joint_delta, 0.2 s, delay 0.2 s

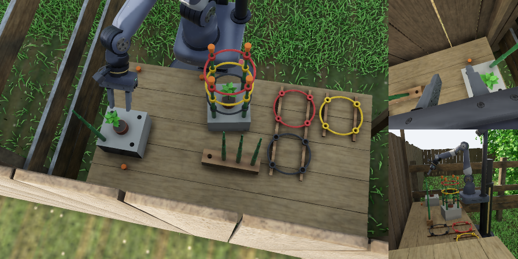R joints 25 13 92 20 43 145, 527 -163 1087, 58 -2 -81, -2 -100 1, 46. Torso joints 469. Base. Camera 898 245 2087, -31 -14 -94, -20 98 -8

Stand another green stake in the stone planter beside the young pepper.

R384461549512489505500 B500500500
